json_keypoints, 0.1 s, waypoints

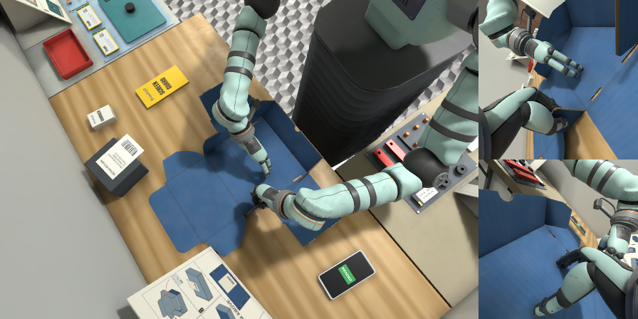R 473 118 13, 0 1 -100, -11 99 1, 75, tips 13 -5 104, 18 81 106, 3 84 104. L 536 237 41, 33 8 -94, -24 97 0, 0, tips 13 -35 104, 18 -44 105, 8 -45 105. Base. Camera 616 355 841, -11 -30 -95, -88 48 -5
{"right": {"points": [472.5, 116.6, 133.5, 478.0, 71.2, 12.8, 467.7, 165.5, 14.1], "thumb": [12.6, -5.1, 104.2], "index": [18.1, 80.6, 105.9], "middle": [3.3, 84.2, 104.4]}, "left": {"points": [495.7, 227.2, 153.7, 533.4, 246.4, 41.0, 538.1, 227.0, 41.1], "thumb": [13.0, -34.7, 103.9], "index": [18.0, -43.6, 104.7], "middle": [7.8, -45.2, 104.6]}, "base": [0.0, 0.0, 0.000]}

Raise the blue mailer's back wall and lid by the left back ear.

{"right": {"points": [471.9, 115.6, 119.4, 477.0, 69.4, -0.5, 467.1, 161.2, -0.7], "thumb": [12.2, -1.6, 105.1], "index": [18.0, 82.4, 105.6], "middle": [3.0, 82.3, 105.4]}, "left": {"points": [492.5, 227.5, 156.5, 529.6, 246.9, 43.6, 534.6, 227.5, 43.7], "thumb": [17.8, -66.2, 84.6], "index": [15.6, -22.9, 93.1], "middle": [4.4, -35.1, 98.6]}, "base": [0.1, 0.1, 0.000]}
